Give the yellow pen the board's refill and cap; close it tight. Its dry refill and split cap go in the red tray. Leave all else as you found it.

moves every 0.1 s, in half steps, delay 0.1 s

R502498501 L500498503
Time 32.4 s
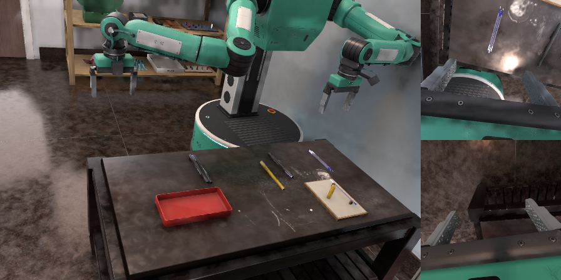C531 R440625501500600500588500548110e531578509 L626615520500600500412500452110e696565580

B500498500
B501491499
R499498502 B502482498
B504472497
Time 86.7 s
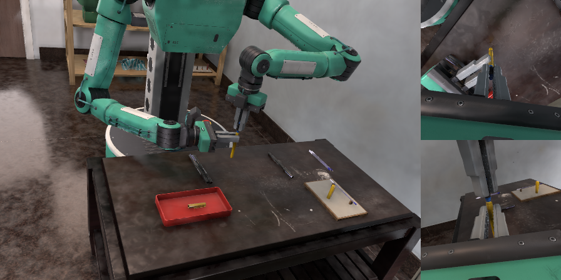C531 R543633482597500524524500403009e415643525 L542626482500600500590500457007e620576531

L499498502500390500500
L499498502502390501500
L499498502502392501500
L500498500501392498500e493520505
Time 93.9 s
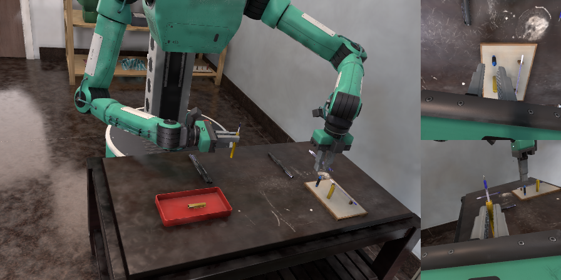C531 R543633483597500524524505403009e415643525 L610642468503600497598498519020e637577557

R498498499549500511500 L447472510489570485500
R499498502555500513500 L446476511488572487500
R499498502556500514500 L446476511488572487500
R499498502555500513500 L446478511487572484500
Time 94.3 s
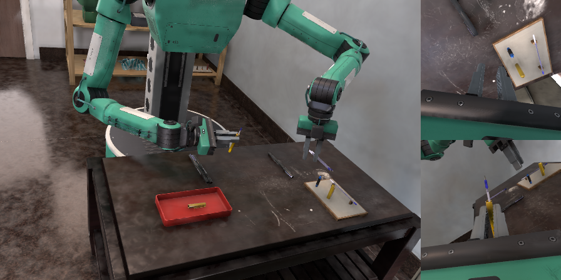C531 R543633483597500524522540411009e414643524 L599636470509599486594487469020e638573558

R498500499551500512500 L444478510489572482500
R499500502539500510500 L444478510490570481500
R499498502526500507500 L446476511491568479500e501482490
L446476511491568477500e499480486
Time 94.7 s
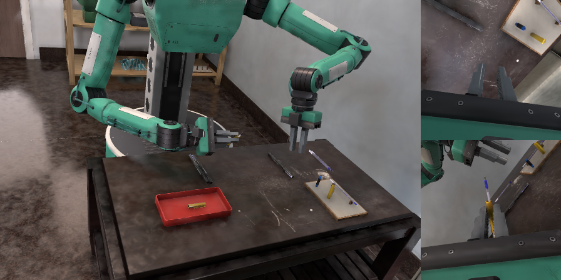C531 R543634482597500524518568429009e413642521 L587632472512596473564472429020e639571559

L446478511492568472500e497482482
L446478511494568471500e492482475
R500498500500500500500 L446478511493566468500
L446478511492564467500
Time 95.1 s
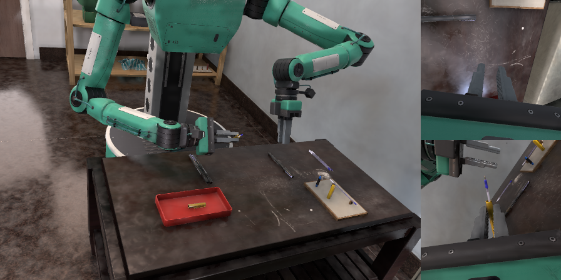C531 R543633482597500524517571431009e413642521 L576627474514591462516460410020e638567555

L446478511492564464500
L446480511493564462500
L444482510493564462500
L444486510494562461500
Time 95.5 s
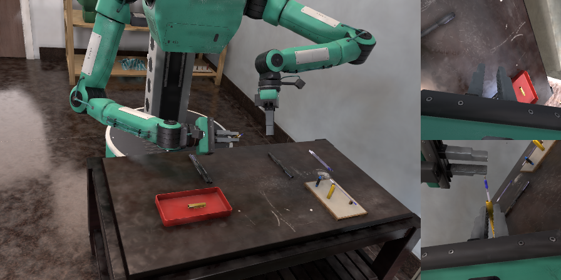C531 R543633482597500524517571431009e413642521 L565623476517585450462459417020e636563548

L443490511496560459500e472476450
L443494514495558456500e465474443
L444498513495556454500e459474438
R499500502 L446500511495556454500
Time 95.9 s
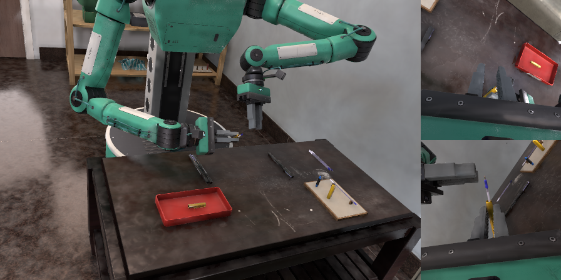C531 R543633482597500524517571431009e413642521 L552622478518576438417478449020e628557535

L450502509497550458500
L461500509498536469500
L476500506499522480500
L489500504498510490500
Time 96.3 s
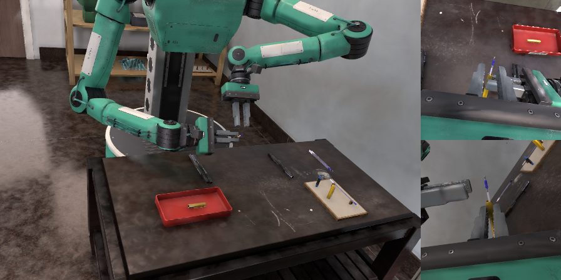C531 R543633482597500524517571431009e413642521 L544622479518571432404499473020e621554526

hold
hold
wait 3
L502500501
hold
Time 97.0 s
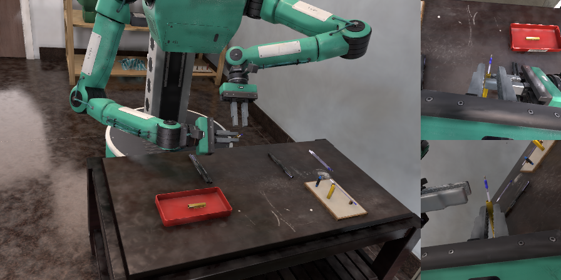C531 R543633482597500524517571431009e413642521 L543622479518570431403501475020e620554525

hold
L500498500500500500496
L501502496
L502508491500500503500
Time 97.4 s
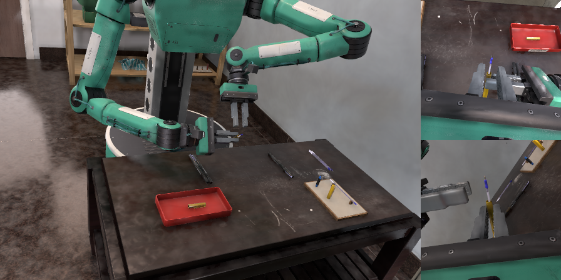C531 R543633482597500524517571431009e413642521 L543623479518570431403501475016e620554525

L503516484
L506522478
L504518480
L502512489
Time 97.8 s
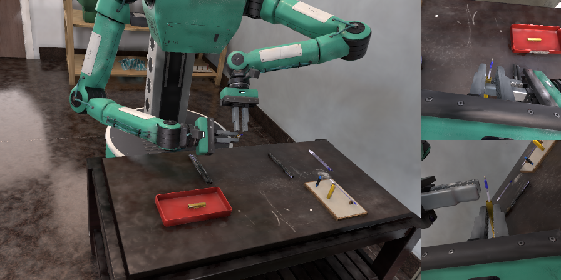C531 R543633482597500524517571431009e413642521 L544626476517571432403500475016e620555525

L501504496
hold
hold
L499498502500500500484
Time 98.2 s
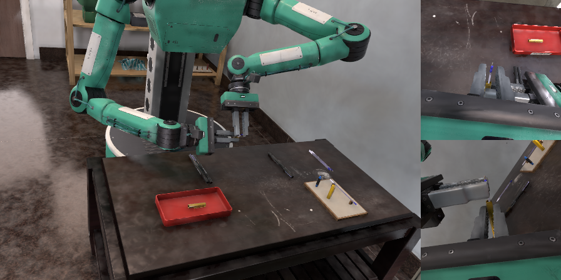C531 R543633482597500524517571431009e413642521 L545628474517571432403500475016e620556525

hold
hold
hold
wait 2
L502490491
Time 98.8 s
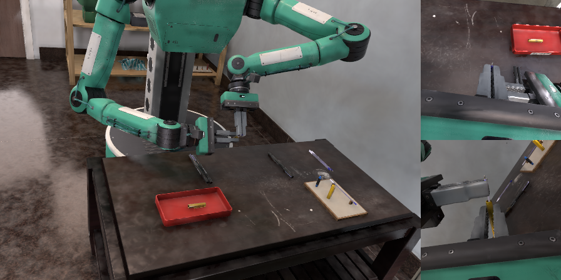C531 R543633482597500524517571431009e413642521 L544628474517571432403500475003e620556525

L506478481
L510462464
L512448452
L514438444
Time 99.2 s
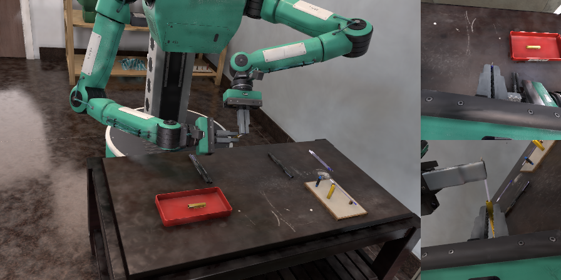C531 R543634482597500524517571431009e413642521 L546622469517571432403500475003e621552526

L514438441499498502500
L512450437502490507500
L509466434507480517500
L504494437512464529500
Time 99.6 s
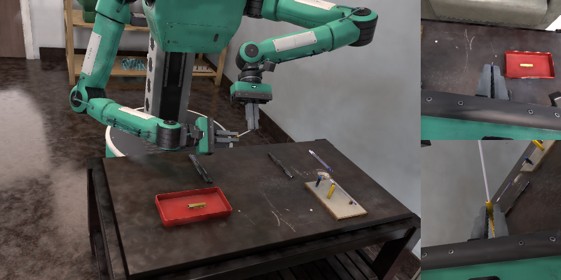C531 R543633482597500524517571431009e413642521 L549611456518573434404497471003e621544526

L497522445516450540500
L493538449517444541500
L491540452517444541500
L487542454519442540500
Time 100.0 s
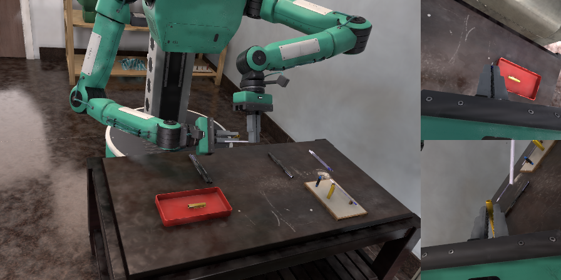C531 R543634482597500524517571431009e413642521 L549616444517584449425478438003e616550521

L483544459518440537500
L477544462521438531500
L475544465521436528500
L469546468522436524500
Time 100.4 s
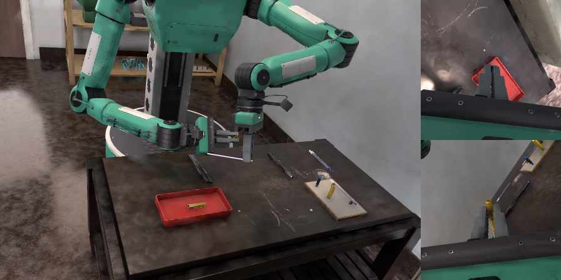C531 R543633482597500524517571431009e413642521 L545626435512594469466475409003e607560515

L465548473521434521500
L464550474523434520500
L464552474523436520500
L463562476518446519500
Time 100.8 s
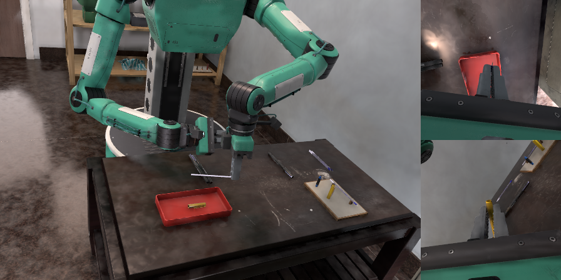C531 R543633482597500524517571431009e412642521 L538637429507599491516490402003e592569508

L463566481512460513500
L472554489506478505500
L483534496
L493514499
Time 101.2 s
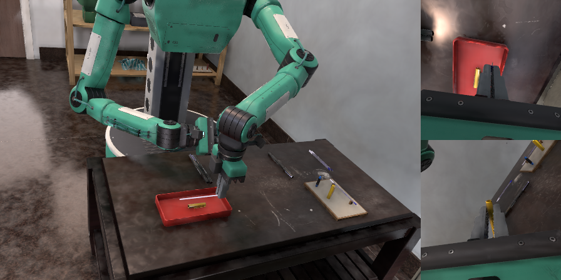C531 R543634482597500524517571431009e412642521 L531649425500600500540500408003e578577504

hold
L502498501499500502500
hold
L502500501
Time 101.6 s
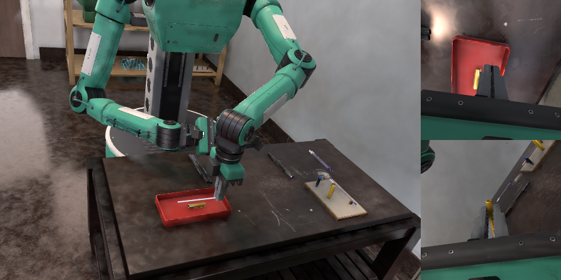C531 R543633482597500524517571431009e413642521 L531650425500600500540500408003e577578504

L497508500
L496518502
L496530502
L499538502
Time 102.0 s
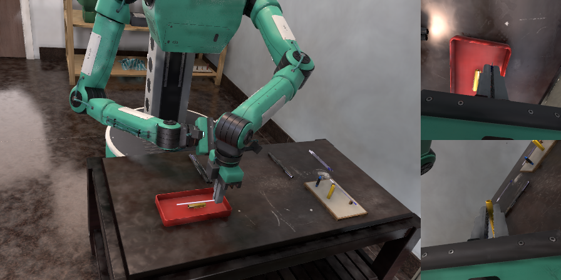C531 R543633482597500524517571431009e412642521 L530653425500600500540500408003e576580504

L499536502
L502524501500500500510
L502512501
hold
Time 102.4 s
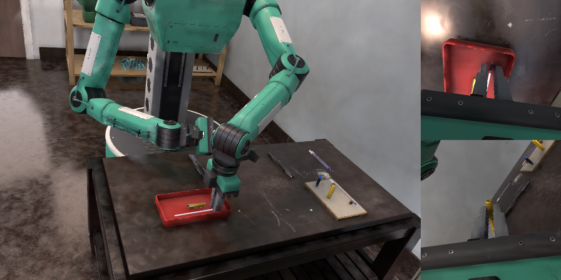C531 R543633482597500524517571431009e412642521 L530660425500600500540500408013e573583505

hold
hold
hold
hold
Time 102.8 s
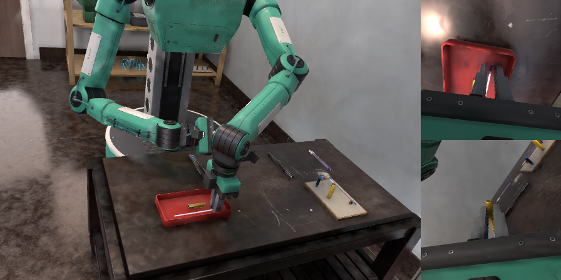C531 R543633482597500524517571431009e412642521 L530660425500600500540500408013e573583505

hold
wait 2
L500496503
L500484503
L502468501
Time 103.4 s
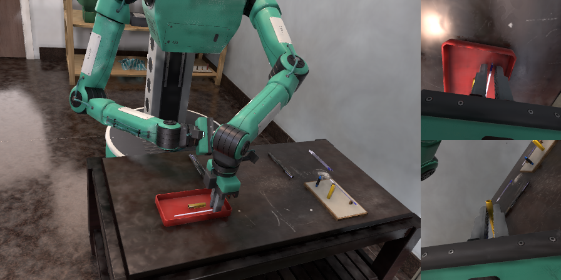C531 R543633482597500524517571431009e413642521 L530660425500600500540500408013e573583505

L504440501500502500500
L513420506500506500500
L547420516500520500500
L584438531500536500531
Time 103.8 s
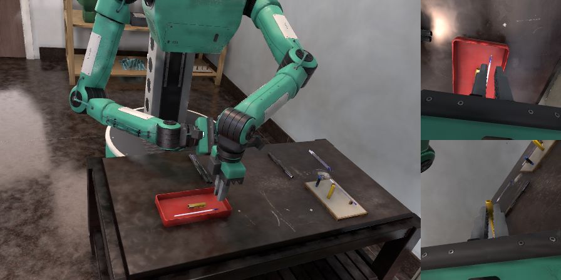C531 R543633482597500524517571431009e413642521 L532647426500600500537500407013e578578504

L611466540500548500500
L618486544500554500500
L622498545503556500500
L627500543501556498500
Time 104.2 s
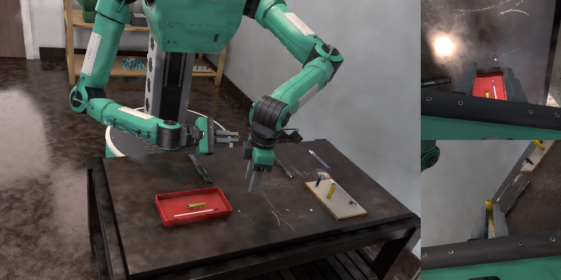C531 R543634482597500524517571431009e413642521 L555641434500600499503499400044e598573512

L625500545500554500500
L625498545500554500500
L622498545501554498500
L622498545501554498500
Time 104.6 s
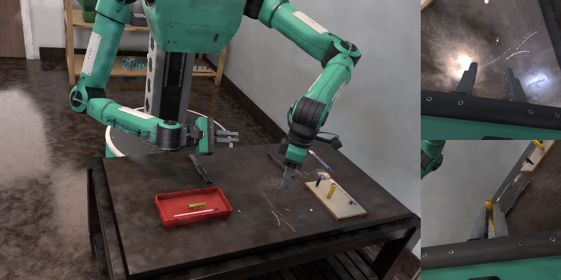C531 R543633482597500524517571431009e412642521 L584641445500600499459499409044e620570529

L622500545501554498500
L624498543500556500500
L622498542500556500500
L621500541501554498500
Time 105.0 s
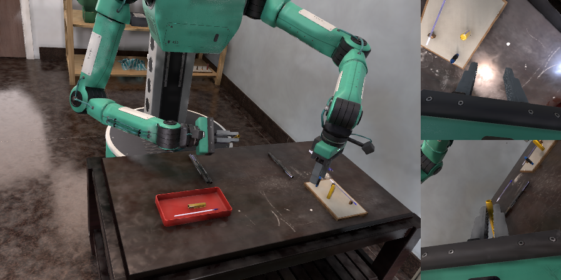C531 R543634482597500524517571431009e412642521 L606641453500600499430499428044e629568539

L609504539501548498500
L592506534501542498500
L564506524500530500500
L538504514500518500500
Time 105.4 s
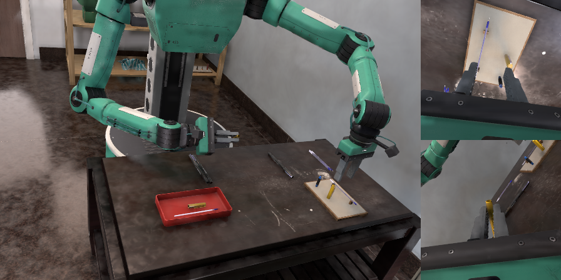C531 R543634482597500524517571431009e412642521 L628642461500600500411500455044e636566550

L518500507
hold
hold
hold
hold
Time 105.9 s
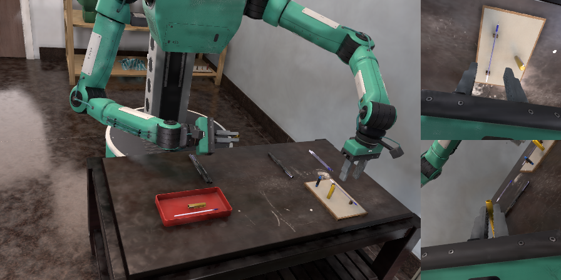C531 R543634482597500524517571431009e413642521 L631643462500600500409500459044e637566552

hold
L497496500
L497496500500502500500
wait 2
L501506496498500499474
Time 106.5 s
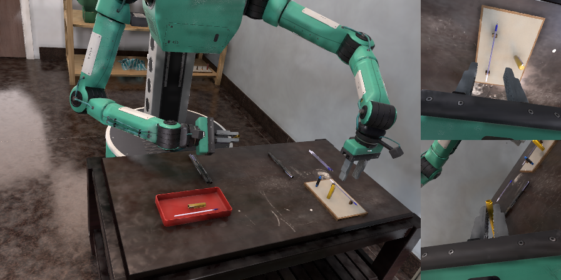C531 R543634482597500524517571431009e413642521 L631643462500600500408500460044e637566552

L502516489
L507530480
L511540472501502498500
L508544478
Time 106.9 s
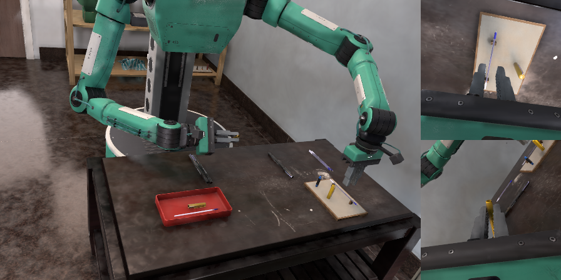C531 R543633482597500524517571431009e413642521 L632648459500600500408500460018e635568550

L503542487
L503532497
L500524500
hold
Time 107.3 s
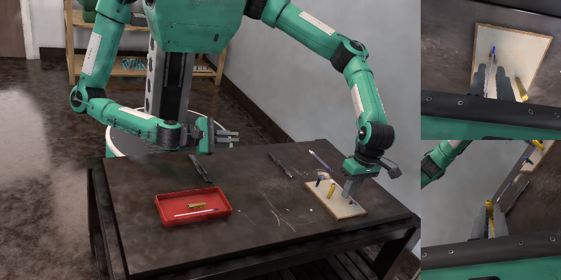C531 R543633482597500524517571431009e413642521 L634657456500600500408500461018e631573544

hold
L498496499
L500498500500500500482
hold
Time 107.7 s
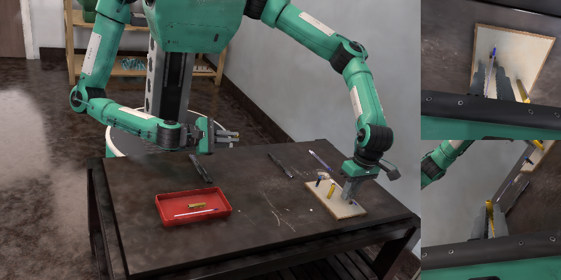C531 R543633482597500524517571431009e412642521 L633657456500600500408500461018e631573544

L499498502
hold
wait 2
L499484502
L499466502
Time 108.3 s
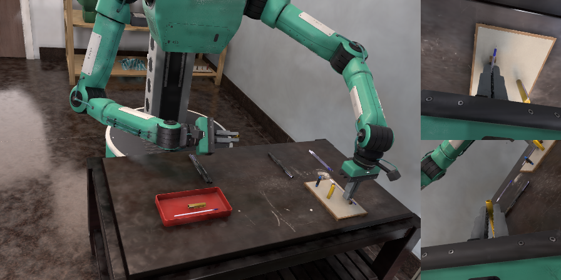C531 R543634482597500524517571431009e413642521 L633657456500600500408500461002e631573544

L497440500498500499500
L487424502496500499500
L456422505487502497500
L423434507480504493500
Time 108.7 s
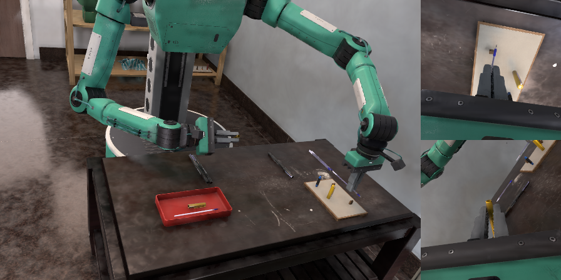C531 R543634482597500524517571431009e413642521 L632647456501600499408500461002e634568547

L394444509472506492500
L383450510468506491500
L377452510468508491500
L377452510468508491500
